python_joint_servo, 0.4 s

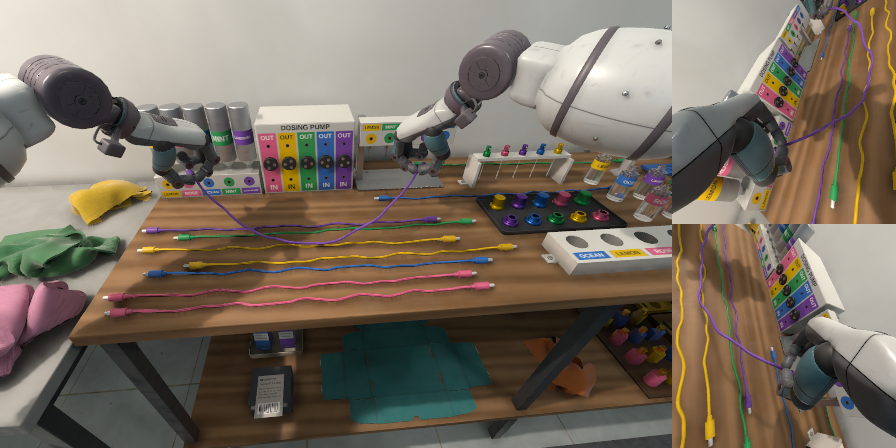R joints 129 52 -88 95 83 -61 -6, 850 -239 916, 10 -20 -97, 69 72 -8, 0, tips 24 49 134, 28 68 135, 9 54 87. L joints 118 57 -75 99 81 -55 -9, 849 242 918, 23 7 -97, -65 75 -10, 0, tips 24 -48 134, 28 -66 135, 9 -55 87. Torso joints 285. Base. Head -5 38. Camera 262 -7 1246, 78 -6 -62, -8 -100 0
right.servo_j([2.251, 0.911, -1.531, 1.666, 1.451, -1.070, -0.098])
right.gripper.move(0.000)
right.move_thumb(0.024, 0.049, 0.134)
right.move_index(0.028, 0.068, 0.135)
right.move_middle(0.009, 0.054, 0.087)
left.servo_j([2.060, 0.987, -1.310, 1.729, 1.413, -0.958, -0.161])
left.gripper.move(0.000)
left.move_thumb(0.024, -0.048, 0.134)
left.move_index(0.028, -0.066, 0.135)
left.move_middle(0.009, -0.055, 0.087)
torso.move(0.285)
base.move(0.000, 0.000, 0.000)
head.move(-0.080, 0.666)

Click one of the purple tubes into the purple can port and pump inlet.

right.servo_j([2.194, 0.830, -1.482, 1.604, 1.594, -1.032, -0.414])
right.move_thumb(0.025, 0.053, 0.131)
right.move_index(0.029, 0.064, 0.133)
right.move_middle(0.009, 0.055, 0.088)
left.servo_j([1.995, 0.940, -1.253, 1.633, 1.673, -0.933, -0.595])
left.move_thumb(0.025, -0.056, 0.130)
left.move_index(0.029, -0.060, 0.131)
left.move_middle(0.009, -0.055, 0.086)
torso.move(0.287)
head.move(-0.079, 0.666)
